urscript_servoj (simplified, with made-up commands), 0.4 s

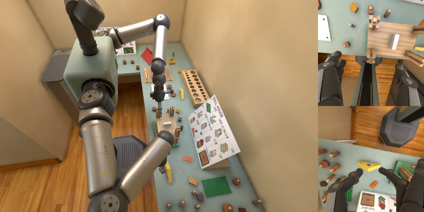R joints 99 86 -119 137 -76 -13 35, 299 -372 190, -1 0 -100, -26 97 1, 37, tips 0 -29 145, 23 102 129, 0 26 147, -23 101 131. L joints 106 7 -109 121 -68 5 -68, 359 -12 248, 1 0 -100, 0 -100 0, 122, tips 0 71 147, 23 -76 146, 0 -69 148, -23 -76 146. Torso joints 843. Base. Camera 238 -640 1035, 12 62 -78, 99 -17 2
right: servoj([1.7352, 1.5012, -2.0685, 2.3961, -1.3338, -0.2294, 0.6059])
right: rq_move(180)
right: set_thumb([0.000, -0.029, 0.145])
right: set_index([0.023, 0.102, 0.129])
right: set_middle([0.000, 0.026, 0.147])
right: set_ring([-0.023, 0.101, 0.131])
left: servoj([1.8452, 0.1181, -1.8989, 2.1061, -1.1850, 0.0813, -1.1802])
left: rq_move(8)
left: set_thumb([0.000, 0.071, 0.147])
left: set_index([0.023, -0.076, 0.146])
left: set_middle([0.000, -0.069, 0.148])
left: set_ring([-0.023, -0.076, 0.146])
set_torso([0.843])
set_base([0.000, 0.000, 0.0000])

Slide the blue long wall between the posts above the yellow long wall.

right: set_thumb([0.000, -0.028, 0.145])
right: set_index([0.023, 0.103, 0.130])
right: set_ring([-0.023, 0.103, 0.128])
left: servoj([1.8594, 0.1325, -1.8871, 2.1172, -1.1924, 0.0979, -1.1770])
left: rq_move(0)
left: set_thumb([0.000, 0.072, 0.145])
left: set_index([0.023, -0.070, 0.146])
left: set_middle([0.000, -0.070, 0.146])
left: set_ring([-0.023, -0.070, 0.146])
set_base([0.000, 0.000, -0.0002])
